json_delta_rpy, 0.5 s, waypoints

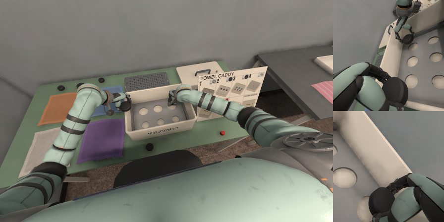R 497 -157 873, 0 0 -100, 99 14 0, 53, tips 13 10 104, 18 76 107, 4 74 106. L 451 120 972, 0 0 -100, -71 71 1, 53, tips 12 -9 104, 18 -75 107, 4 -74 106. Base. Camera 70 -16 1491, 50 -12 -86, -22 -97 0

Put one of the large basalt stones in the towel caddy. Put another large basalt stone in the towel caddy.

{"right": {"position": {"x": 0.0, "y": 0.0, "z": -42.0}, "rotation": {"roll": 0.1, "pitch": 0.2, "yaw": 0.0}, "grip": 0.47, "thumb": {"thumb_x": 0.0, "thumb_y": 12.0, "thumb_z": -1.1}, "index": {"index_x": -0.2, "index_y": -1.6, "index_z": 0.7}, "middle": {"middle_x": 0.0, "middle_y": -10.1, "middle_z": -1.4}}, "left": {"position": {"x": 0.4, "y": 0.2, "z": 0.9}, "grip": 0.47, "thumb": {"thumb_x": -0.7, "thumb_y": -12.3, "thumb_z": -1.1}, "index": {"index_x": -0.1, "index_y": 1.3, "index_z": 0.1}, "middle": {"middle_x": 0.0, "middle_y": 10.7, "middle_z": -1.1}}, "base": {"forward": 0.2, "left": 0.0, "turn_left": 0.0}}
